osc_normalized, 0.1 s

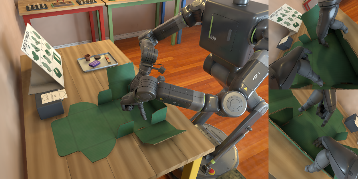R 445 -70 812, -31 -6 -95, 93 18 -32, 83, tips 14 -3 124, 21 95 125, 4 95 125, -13 96 121, -27 96 107. L 550 32 834, -9 0 -100, -34 94 3, 73, tips 15 13 122, 16 -106 124, 6 -44 74, -10 -40 66, -22 -39 59. Base. Camera 855 658 1463, -35 -73 -59, -90 44 -1

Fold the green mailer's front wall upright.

[0.000, 0.000, 0.000, 0.000, 0.000, 0.000, -0.68, 0.000, 0.000, 0.000, 0.000, 0.000, 0.000, 0.000, 0.000, 0.000, 0.000, 0.000, 0.000, 0.000, 0.000, 0.000, 0.017, 0.016, 0.061, -0.029, 0.041, 0.092, -0.50, 0.000, 0.000, 0.000, 0.000, 0.000, 0.000, 0.000, 0.000, 0.000, 0.000, 0.000, 0.000, 0.000, 0.000, 0.000, 0.000, 0.000, 0.000]
